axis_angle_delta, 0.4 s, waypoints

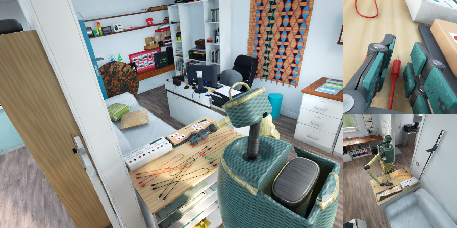R 777 -342 853, 32 90 -30, 94 -34 0, 24. Base. Camera -257 654 1954, 69 -54 -48, -66 -74 -13

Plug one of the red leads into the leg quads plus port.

position: 0.0 0.0 -0.5; rotation: -0.86 0.08 -0.50 0.1
base: 0.0 0.0 0.1
